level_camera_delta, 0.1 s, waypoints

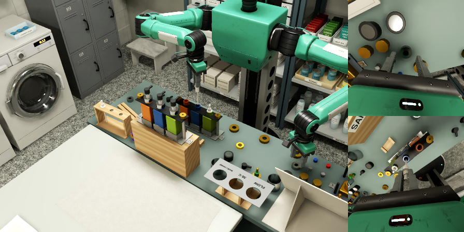R 40 900 1268, 1 100 -1, -36 1 93, 13. L 438 1114 983, 0 100 0, -35 0 94, 52. Base. Camera 1162, -5 65 76, 100 7 0

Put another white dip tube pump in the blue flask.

R500511500500499501497 L500501500499500500500 B500500500
